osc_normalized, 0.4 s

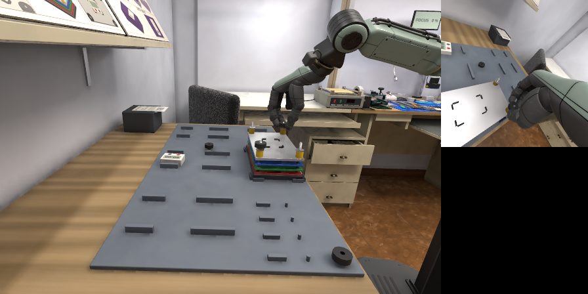R 496 7 97, 1 1 -100, 68 -74 0, 14, tips 18 41 148, 30 75 149, 7 73 148, -14 52 67. Base. Camera 570 716 281, 14 -92 -36, -99 -16 3

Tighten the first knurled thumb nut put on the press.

[0.007, 0.007, 0.005, 0.001, 0.006, -0.787, 1.00, -0.021, -0.132, 0.069, 0.010, 0.071, 0.030, 0.000, 0.064, 0.031, 0.000, 0.000, 0.000, 0.000, 0.000, 0.000]
